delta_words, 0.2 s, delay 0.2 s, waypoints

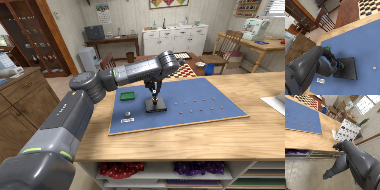R 411 193 66, 0 100 0, 52 0 86, 96, tips 15 -12 123, 21 106 124, 4 106 125, -13 107 122, -28 104 102. L 40 362 517, 0 100 1, 53 1 -85, 19, tips 13 -30 124, 24 -64 125, 6 -63 125, -10 -43 56, -22 -42 51. Base. Head 31 29. Camera 493, -5 60 80, 100 8 0

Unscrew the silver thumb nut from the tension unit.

R up 1 tipaway 0 L left 1 tipnear 1 cw 48 open 6t500503500i499496500m500496500r500500501l500500501 B501500500 E497499
